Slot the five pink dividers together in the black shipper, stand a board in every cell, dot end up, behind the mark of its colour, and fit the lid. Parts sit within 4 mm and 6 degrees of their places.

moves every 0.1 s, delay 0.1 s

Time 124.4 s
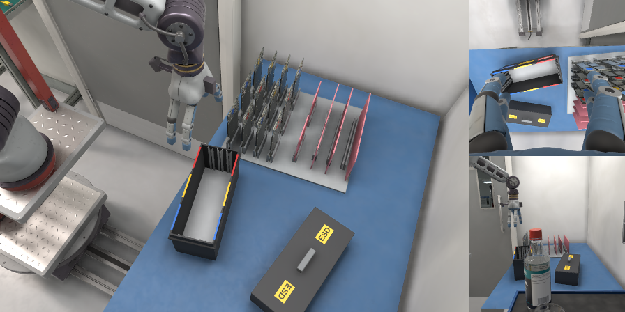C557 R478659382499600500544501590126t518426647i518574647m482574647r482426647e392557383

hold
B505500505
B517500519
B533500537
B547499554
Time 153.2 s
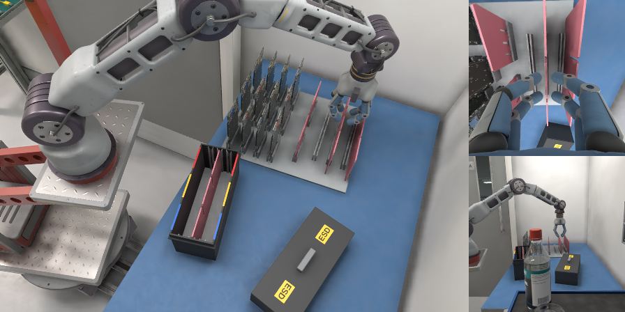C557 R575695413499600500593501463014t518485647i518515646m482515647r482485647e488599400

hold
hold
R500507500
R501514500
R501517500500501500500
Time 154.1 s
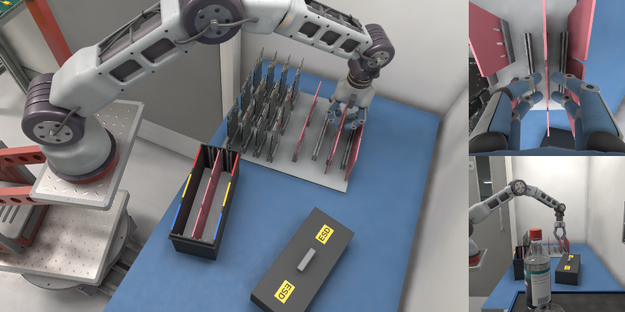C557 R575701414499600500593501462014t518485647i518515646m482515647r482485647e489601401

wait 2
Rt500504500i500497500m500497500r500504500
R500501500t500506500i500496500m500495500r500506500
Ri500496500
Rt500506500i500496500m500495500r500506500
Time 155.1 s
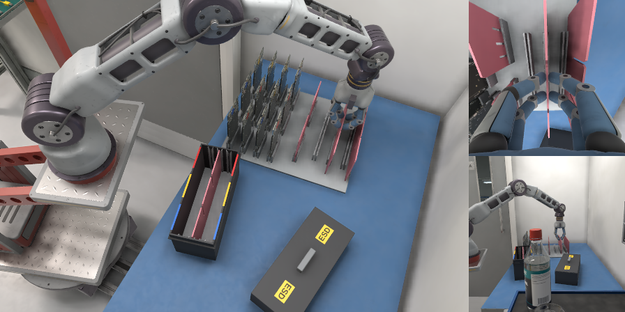C557 R575702414499600500593501462000t518493648i518510647m482509648r482493648e489601401

Rt500510495i500490495m500488494r500513494
Rt500515493i500484491m500481491r500520490
Rt500516492i500481490m500479489r500521488
R500495500r500520489
R500487500
R500477500t500514493
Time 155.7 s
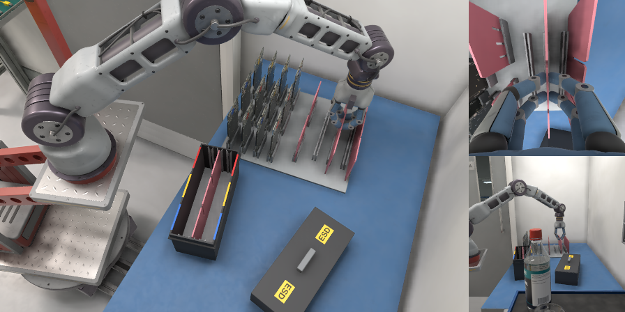C557 R575702414499600500593501462000t518495647i518508646m482508646r482495646e489601401

R500469500
R497461498
R493452496
R485449492500499500500
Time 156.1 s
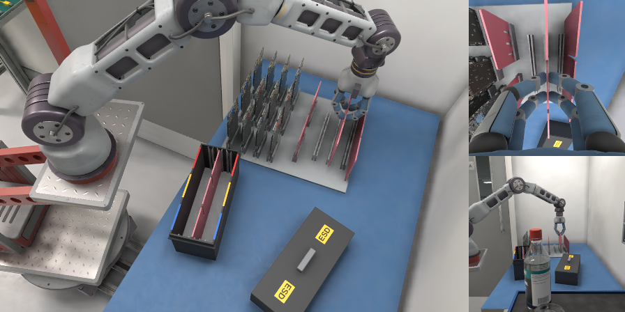C557 R575690413499600500593501462000t518495647i518508646m482508646r482495646e486596400

R477450487
R467456482500498500500
R460464479
R455472476500498500500
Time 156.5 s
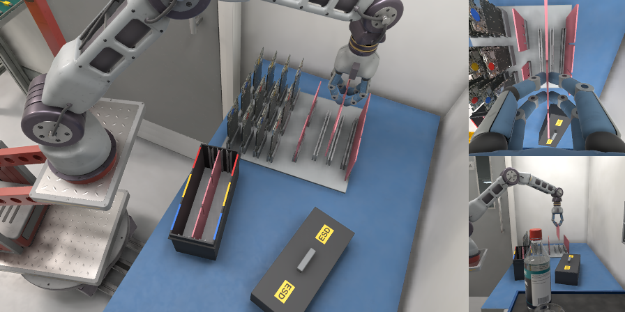C557 R566670409500600500593500464000t518495647i518508646m482508646r482495646e475583397

R452479474500498501500
R449484472500498501500
R449489472500498501500
R448493471500498500500
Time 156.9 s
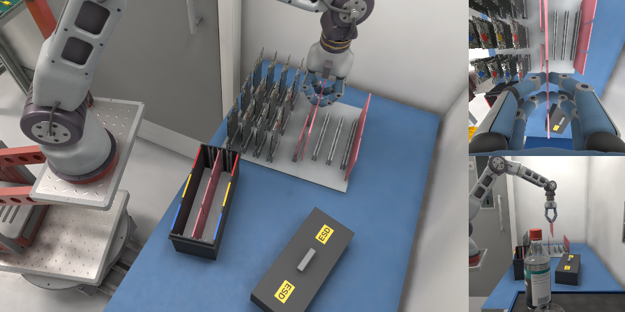C557 R547660398500600500594500466000t518495647i518508646m482508646r482495646e457568392

R448496472500498500500
R448497472500498500500
R448499472500498501500
R448500472499497501500
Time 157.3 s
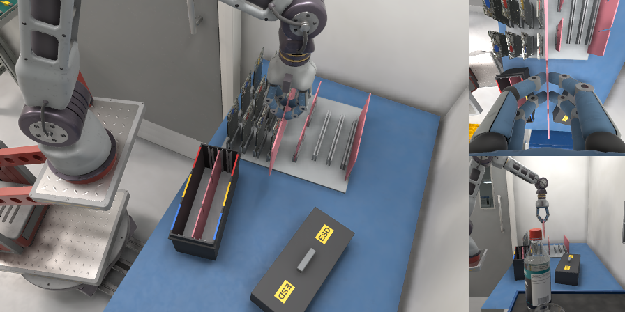C557 R526658387501600501595500469000t518495647i518508646m482508646r482495646e438558387

R448500471
R448500471500498501500
R448500471500498500500
R448502472500498500500
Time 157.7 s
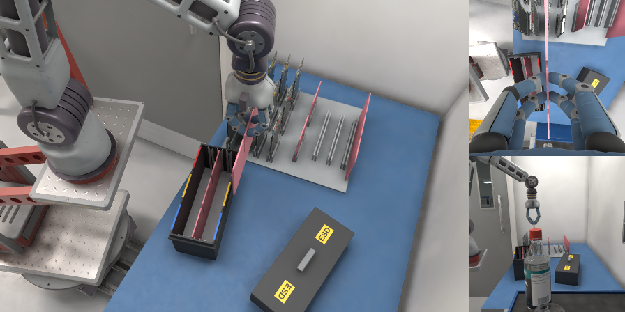C557 R504658375500600501596500472000t518495647i518508646m482508646r482495646e419553385

R448505472500498501500
R453512474500498501500
R460520478
R472525485
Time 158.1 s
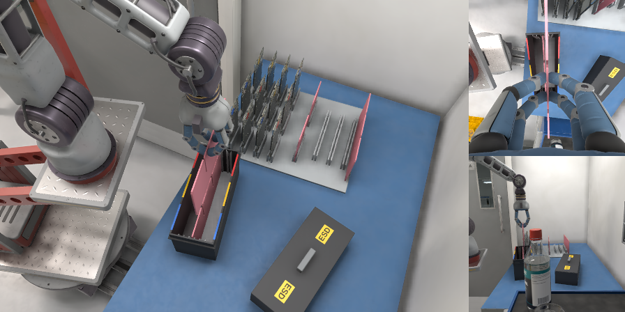C557 R484660364500600502597500475000t518495647i518508646m482508646r482495646e404552386

R485524492499499501500
R495518497
R499511499
R500505500
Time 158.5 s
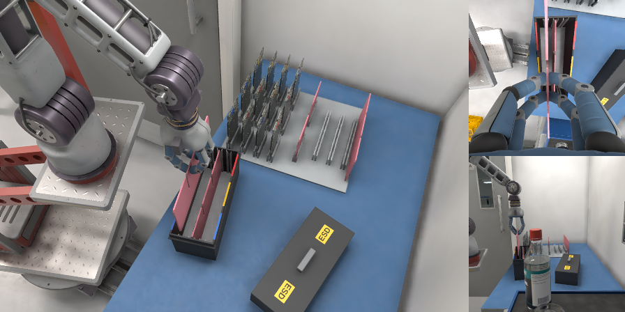C557 R476669360500600501597501476000t518495647i518508646m482508646r482495646e403552386

R500503500
hold
hold
hold
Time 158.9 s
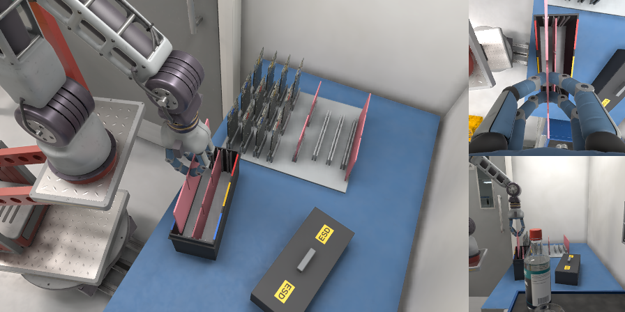C557 R476671360500600501597501476000t518495647i518508646m482508646r482495646e404552386

R500504501
R500508501
R500510501
R500509500i500481490m500480490r500519490
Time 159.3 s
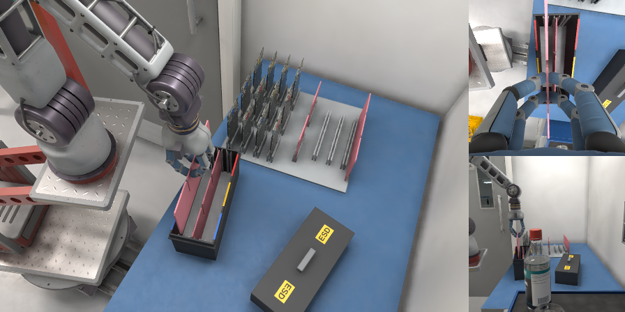C557 R476673360499600501597501476000t518495647i518508646m482508646r482495646e405552386

R500510500
R500512500
R500517500
R500523500
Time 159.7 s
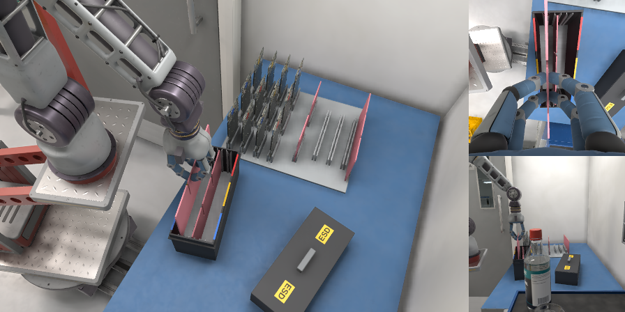C557 R476678360500600501597501476000t518495647i518508646m482508646r482495646e408552384

R500529500
R500532500
R500532500
R500530500
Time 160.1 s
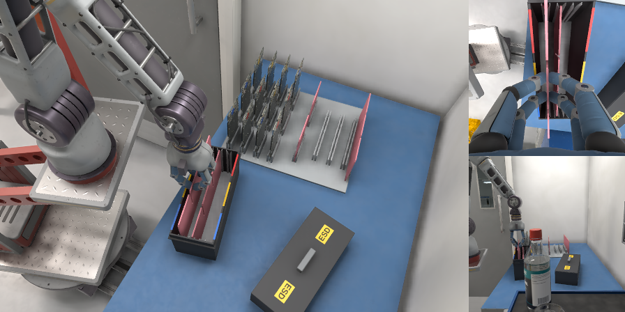C557 R476690360499600501597501476000t518495647i518508646m482508646r482495646e418553381

R500523500
R500515500
R500507500
hold
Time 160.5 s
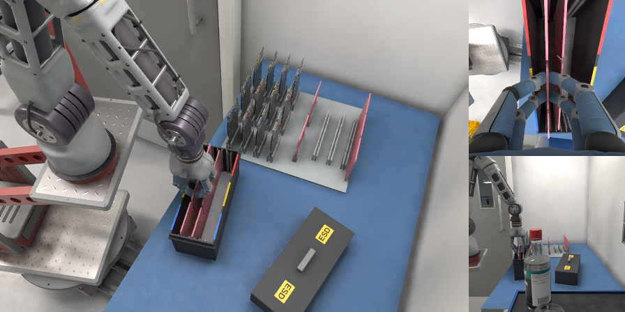C557 R475698360499600501597501476000t518495647i518508646m482508646r482495646e427555378

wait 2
R500500500t500507497i500490496m500489496r500510496
R500501500t500501500i500499500m500499500r500501500
Rt500499500i500501500m500501500r500499500
hold
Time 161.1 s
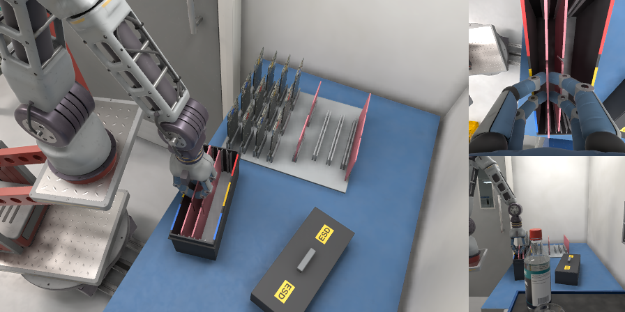C557 R476699360500600501597501476000t518494647i518509647m482509647r482493647e428556377

Rt500499499i500500499m500500499r500500499
R500498500i500501499m500501499r500499499
R500491500t500495499i500505499m500505499r500495499
R501483501t500494500i500506500m500506500r500493500
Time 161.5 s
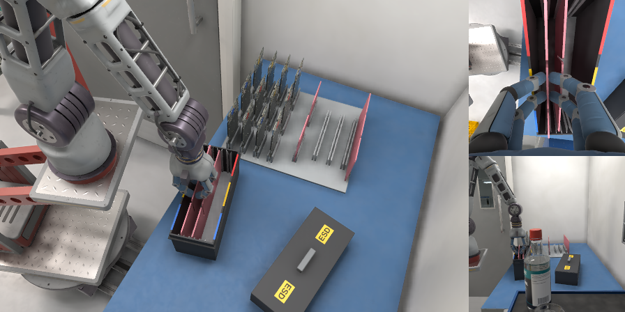C557 R476698360500600501597501476002t518492647i518510646m482510646r482492647e428556377

R505474503t500495500m500504500r500495500
R513469506i500501501m500501501
R528471512i500499501m500499500
R542478518500501500500
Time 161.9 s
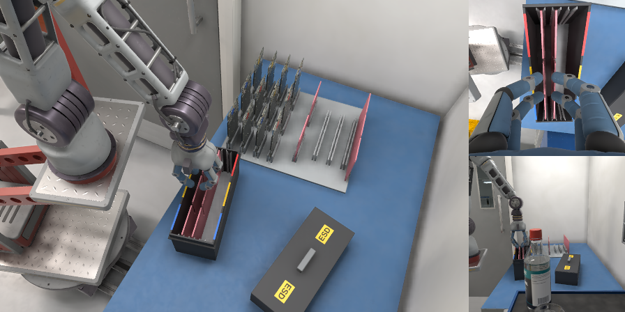C557 R479687362500600501597500476013t518487646i518515646m482515647r482487646e420554381

R551488522i500498500
R554494523500502500500m500499500
R556499524500502500500
R556499524500502500500
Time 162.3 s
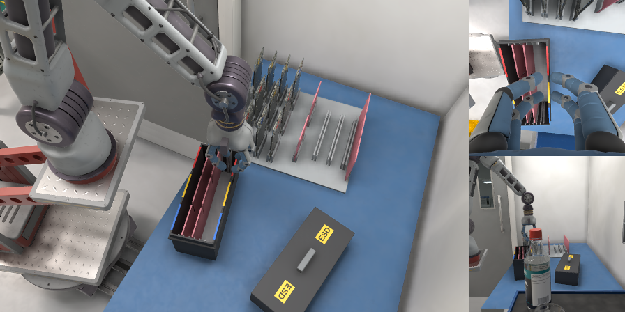C557 R500683370499600500597501474011t518487646i518514647m482514646r482487646e428556382

R556500524
R556499524501502499500
R556499524501502499500
R556499524500502499500
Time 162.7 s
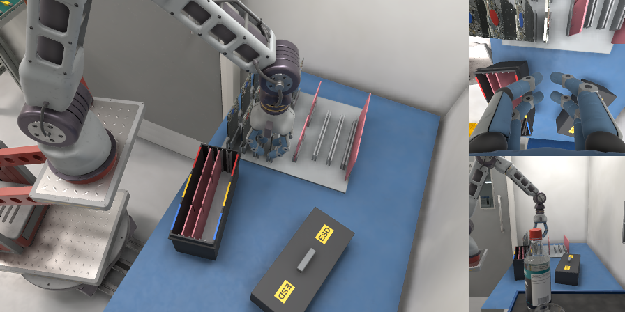C557 R522683380499600500596501472011t518487646i518513647m482513646r482487646e445562384

R556500524500502500500
R555499524500502500500
R555499524500502499500
R556499525500502499500
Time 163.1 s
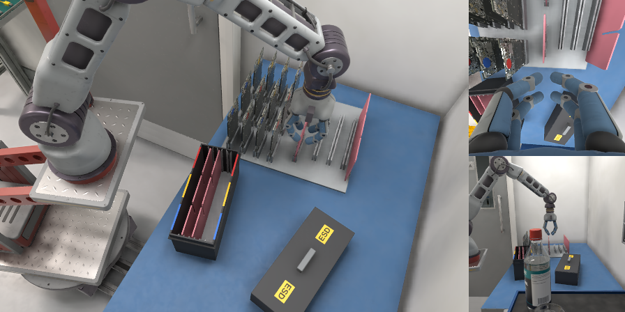C557 R545682390499600500595501469011t518487646i518513647m482513646r482487646e461571388

R556500524
R556500524500502500500
R555503523
R554508523501502499500
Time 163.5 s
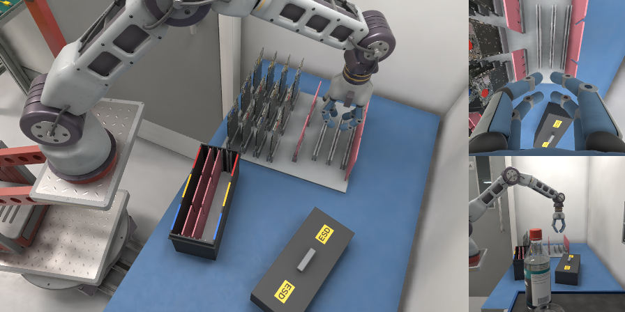C557 R568682400498600499594501467011t518487646i518513647m482513646r482487646e477585393

R548516520
R539522516500501499500
R524525511
R511521505
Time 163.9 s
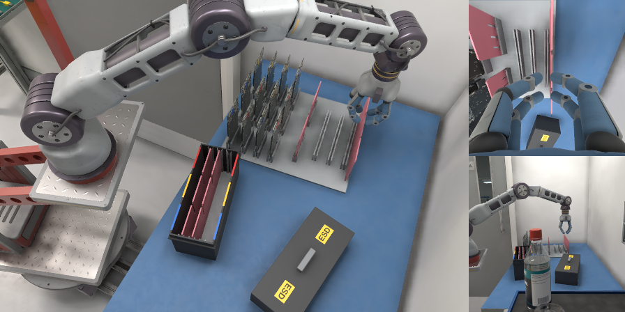C557 R586690407498600500594501465011t518487646i518513647m482513646r482487646e493606397

R504514501
R501508500
R500504500
hold
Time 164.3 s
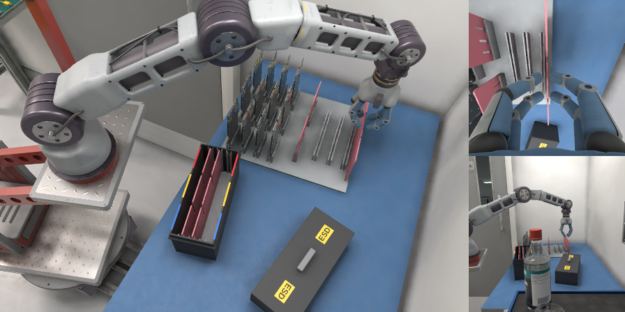C557 R587695408499600500594501465011t518487646i518513647m482513646r482487646e496612398

hold
R501507500
R501514500
R501518500
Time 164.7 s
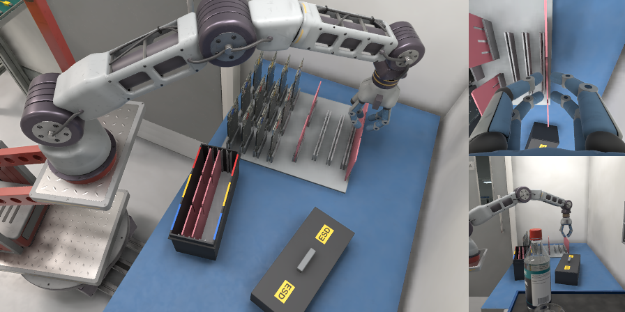C557 R587697408499600500594501465011t518487646i518513647m482513646r482487646e496612398

R500514500
R500509500
R500504500
hold
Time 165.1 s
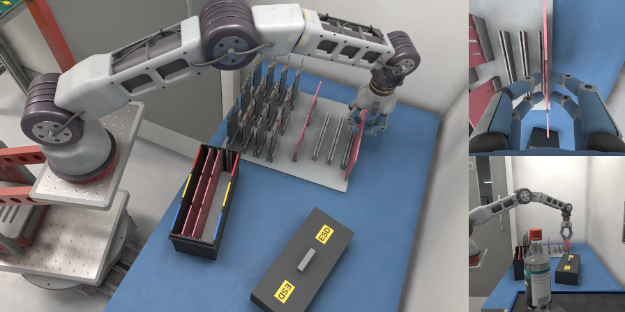C557 R587702408499600500594501465011t518487646i518513647m482513646r482487646e497615398

hold
Rt500503500i500497500m500497500r500503500
Rt500505500i500495500m500495500r500504500
R500501500i500495500r500504500
Rt500505500i500495500m500495500r500505500
Rt500505500i500495500m500495500r500505500
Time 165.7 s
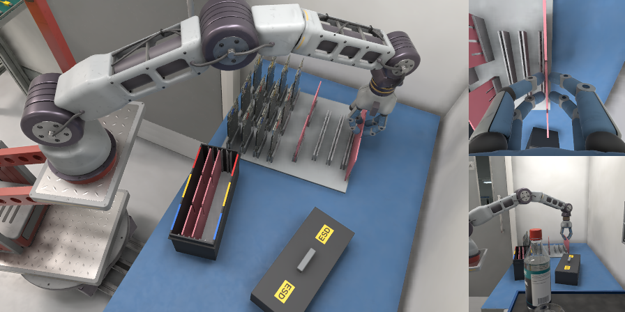C557 R587702408499600500594501465003t518491646i518510647m482510647r482490646e497615398

Rt500499500i500499500m500495500r500505500
Rt500502499i500495498m500496498r500503499
Rt500508496i500488494m500489494r500510495
Rt500514493i500482490m500483490r500517490
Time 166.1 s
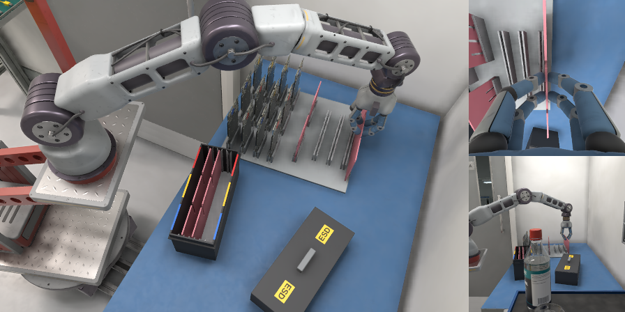C557 R587702408499600500594501465000t518491647i518508647m482507647r482492647e497615398

Rt500514493i500480490m500481490r500520489
Ri500481490r500519490
R500495500
R500488500
R500478500
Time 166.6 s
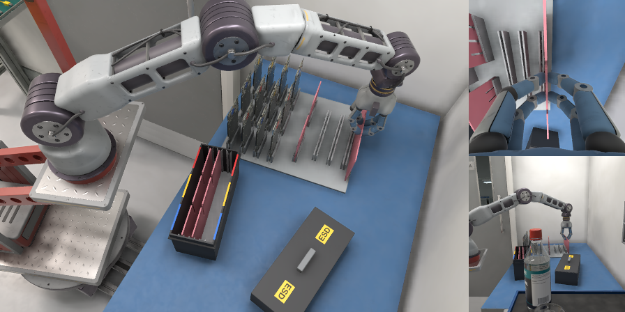C557 R587702408499600500594501465000t518493646i518507646m482506646r482493646e497615398

R500470500
R496461498
R491455495
R481453490
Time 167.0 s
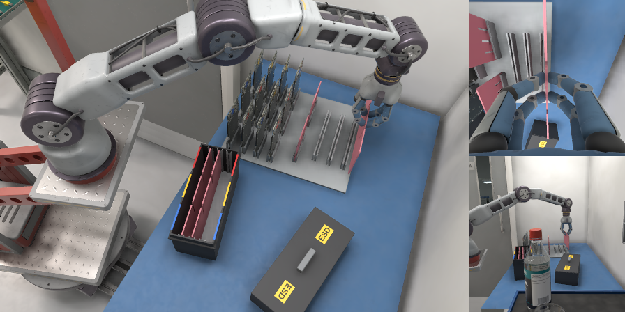C557 R587690408499600500594501465000t518493646i518507646m482506646r482493646e495610398

R470456485500499500500
R461463480
R455471477500498500500
R452479475
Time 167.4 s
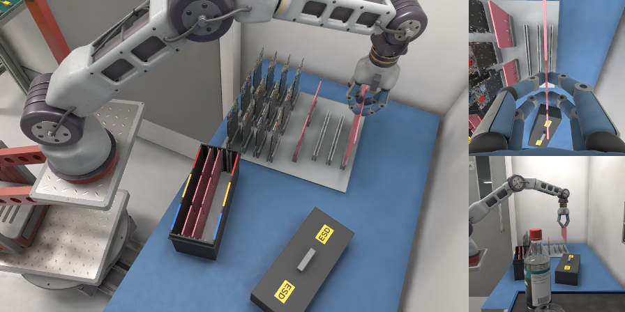C557 R576673402500600500594500466000t518493646i518507646m482506646r482493646e483592395

R450483475500498501500
R450487475
R449489474500498501500
R449490473500498500500
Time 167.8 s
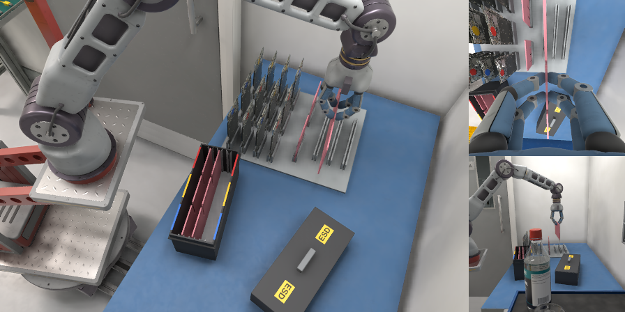C557 R556665392500600500595500468000t518493646i518507646m482506646r482493646e466574389

R449490473500498500500
R448490474500498501500
R448490474500498501500
R449490473
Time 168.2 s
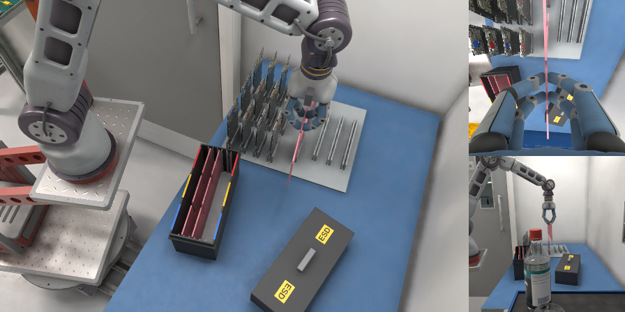C557 R535661382500600500596500471000t518493646i518507646m482506646r482493646e447563385

R449490473500498500500
R449492474
R448494474499498501500
R449499474499498501500
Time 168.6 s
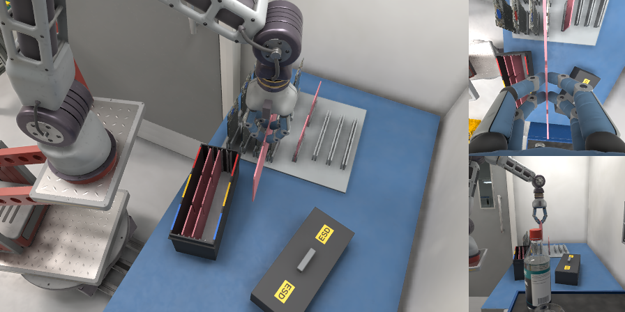C557 R515657371500600501596500473000t518493646i518507646m482506646r482493646e429556383

R449505473
R455514476500499501500
R464524482500499501500
R477528488
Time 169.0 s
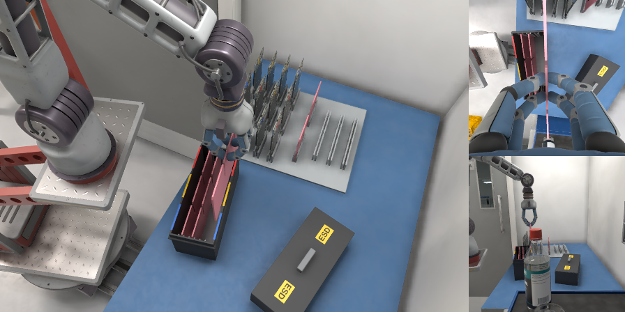C557 R494659360500600501597500476000t518493646i518507646m482506646r482493646e413552384

R488525494
R497518497
R500511500
R500505500
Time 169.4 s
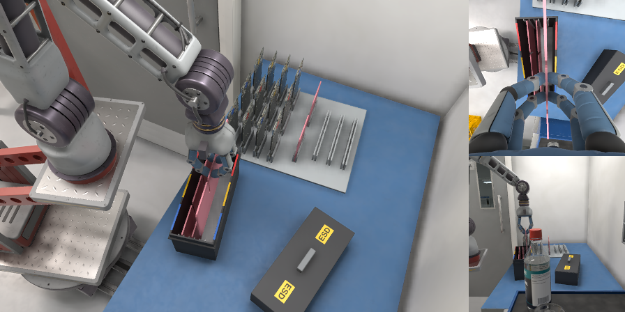C557 R488669357499600501597501476000t518493646i518507646m482506646r482493646e414553383

R500503500
hold
hold
hold
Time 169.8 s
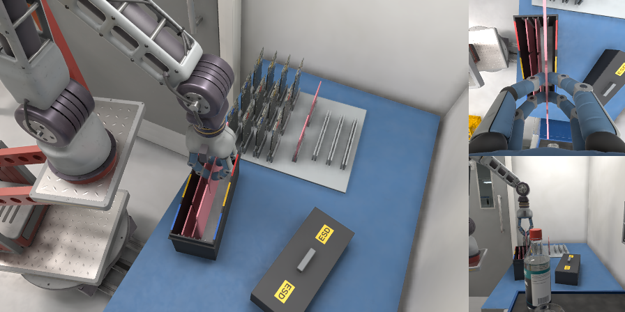C557 R488671357499600501597501476000t518493646i518507646m482506646r482493646e415553382

R501504501
R501508501
R501510501
R500510500
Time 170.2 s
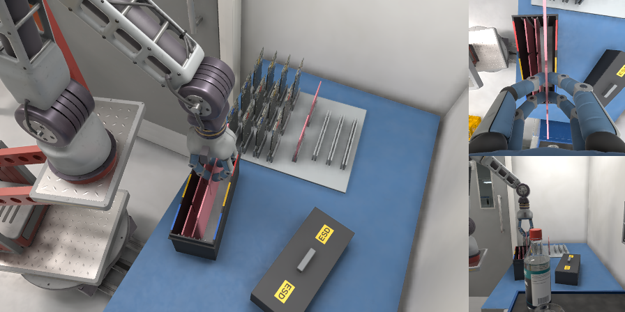C557 R488673357499600501597501476000t518493646i518507646m482506646r482493646e416553382

R500510500
R500511500
R500516500
R500522500
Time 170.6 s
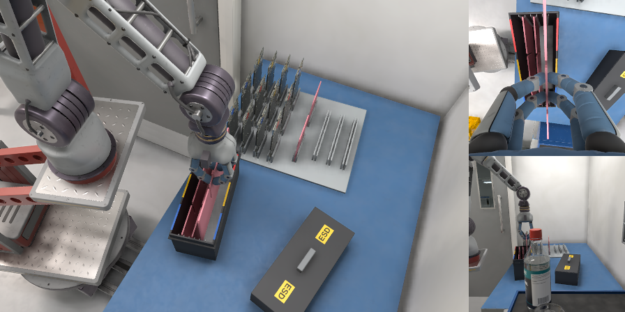C557 R488677357499600501597501476000t518493646i518507646m482506646r482493646e419553381

R500529500
R500532500
R500534500
R500531500
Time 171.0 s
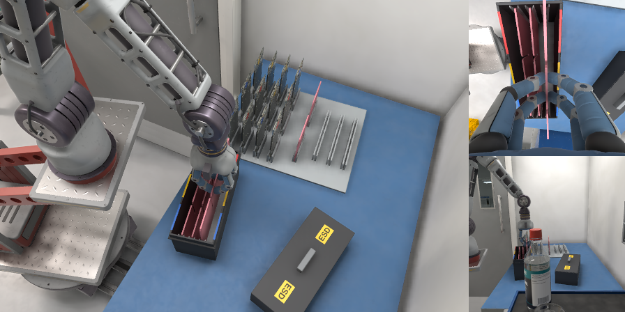C557 R488689357499600501597501476000t518493646i518507646m482506646r482493646e427555378

R500524500
R500516500
R500508500
hold
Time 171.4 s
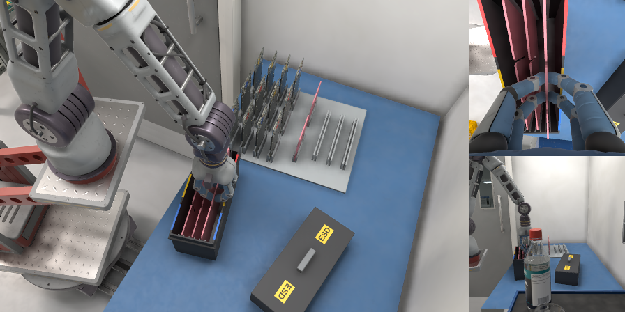C557 R488698357499600501597501476000t518493646i518507646m482506646r482493646e435558375

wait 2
R500500500t500507497i500491496m500491496r500510496
R500501500t500499500i500499500m500499500r500501500
Ri500501500m500501500r500499500
Rt500499500
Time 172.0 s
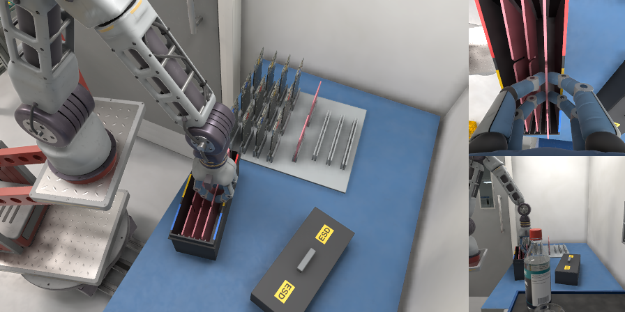C557 R488699357499600501597501476000t518492646i518508647m482508647r482492647e436559375

Ri500501499m500501499r500499499
R500498500t500499499
R500492500t500496500i500504500m500504500r500496500
R501484500t500496500m500503500r500497500
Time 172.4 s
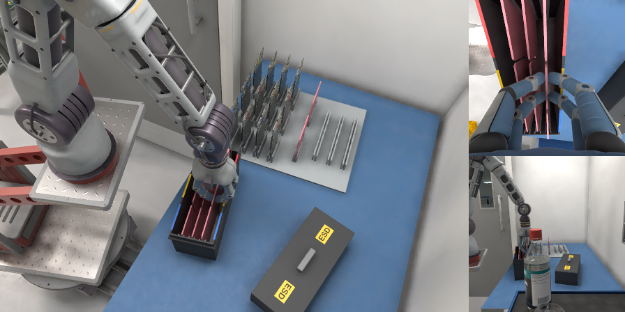C557 R488698357499600501597501476002t518491646i518509646m482509646r482490646e436558375

R503474502t500498500
R507467506t500499500m500502500
R516465515i500501500r500499500
R527469523500501500500
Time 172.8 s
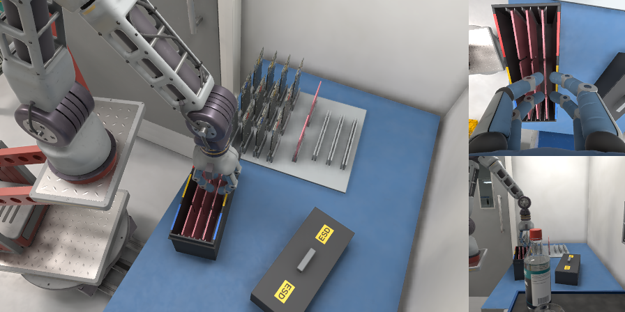C557 R490687359499600500597501476009t518487646i518512647m482512646r482488646e429556378

R537479531500502500500
R542489535500503500500
R544497537500504500500
R544500538500504500500
